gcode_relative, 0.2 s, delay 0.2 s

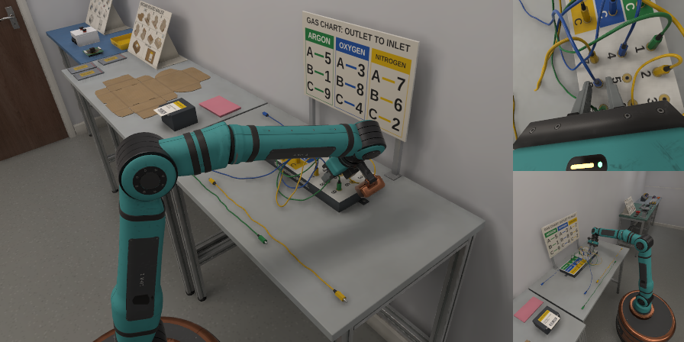R 726 -36 946, -2 57 -82, 100 4 0, 26. Base. Camera 20 -823 1717, 41 71 -57, 83 -55 -8

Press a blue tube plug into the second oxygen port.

G91 G1 X-7.7 Y15.3 Z28.5 A-4.2 B-1.0 C9.5 S26.3
